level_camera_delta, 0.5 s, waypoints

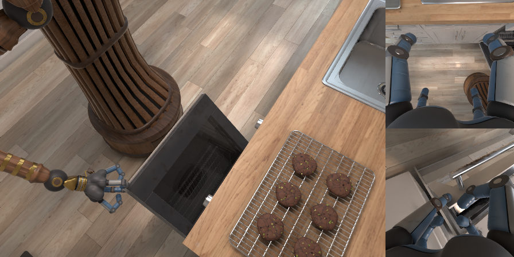R -323 1109 272, 79 62 2, 62 -79 2, 20, tips 0 -6 181, 34 0 132, 0 34 133, -34 0 132. L 346 532 1063, 33 91 -24, 11 -28 -95, 195, tips 0 110 179, 110 0 179, 0 -110 179, -110 0 179. Camera 1679, -4 89 45, 100 4 0

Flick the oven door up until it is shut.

R609394432500523492480t500526482i500500501m500501500r500500500 L500500501500500500500
